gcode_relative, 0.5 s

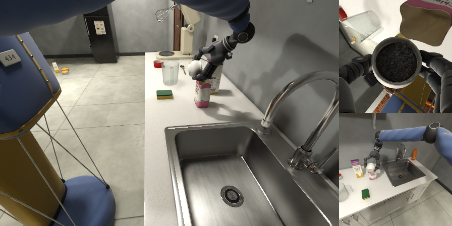R 855 117 1119, -50 51 -70, -4 -82 -57, 78, tips 0 -51 176, 15 48 178, -15 50 178. Camera 625 -671 1413, 10 81 -57, 99 -12 0

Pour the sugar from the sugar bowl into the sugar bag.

G91 G1 X6.1 Y0.5 Z0.6 A2.1 B8.2 C-1.9 S63.2
